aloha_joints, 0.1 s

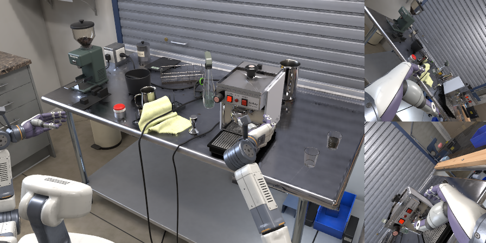R joints 107 83 -68 110 -134 64 -44, 571 -475 291, 95 31 -8, 31 -95 -5, 75, tips 15 4 126, 21 94 126, 4 94 125, -12 97 122, -27 93 108. L joints 57 32 8 100 72 -80 80, 600 262 231, 25 -97 -3, -96 -25 12, 96, tips 15 12 123, 21 -106 124, 4 -106 125, -13 -107 122, -28 -104 102. Torso joints 463. Base. Camera -450 -427 902, 84 16 -52, 16 -99 -4
[0.987, 0.556, 0.136, 1.751, 1.257, -1.398, 1.404, 1.00, 0.015, 0.012, 0.123, 0.021, -0.106, 0.124, 0.004, -0.106, 0.125, -0.013, -0.107, 0.122, -0.028, -0.104, 0.102, 1.873, 1.445, -1.194, 1.915, -2.330, 1.110, -0.777, 0.78, 0.015, 0.004, 0.126, 0.021, 0.094, 0.126, 0.004, 0.094, 0.125, -0.012, 0.097, 0.122, -0.027, 0.093, 0.108, 0.463, 0.000, 0.000, 0.000]

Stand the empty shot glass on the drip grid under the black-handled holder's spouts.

[0.987, 0.556, 0.136, 1.751, 1.257, -1.398, 1.404, 1.00, 0.015, 0.012, 0.123, 0.021, -0.106, 0.124, 0.004, -0.106, 0.125, -0.013, -0.107, 0.122, -0.028, -0.104, 0.102, 1.797, 1.470, -1.224, 1.808, -2.361, 0.966, -0.775, 0.87, 0.015, -0.003, 0.124, 0.021, 0.096, 0.126, 0.004, 0.096, 0.125, -0.012, 0.097, 0.122, -0.028, 0.097, 0.106, 0.463, 0.000, 0.000, 0.000]
